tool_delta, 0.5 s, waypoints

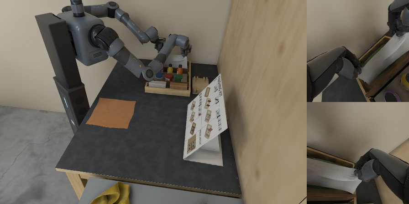R 242 702 1396, 5 98 20, 46 -20 86, 0, tips 18 44 121, 24 57 124, 6 53 123, -14 43 56. L 58 699 1424, 7 100 -2, -34 1 -94, 0, tips 17 -43 121, 24 -57 124, 6 -55 123, -14 -43 57. Base. Camera 1679, 1 64 77, 100 -1 0

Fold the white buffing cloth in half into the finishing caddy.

R499494507499501501500t503521490i499488495m500490495r500500500 L499504508500500501500t504480491i499513495m500509496r500500500 B500500500
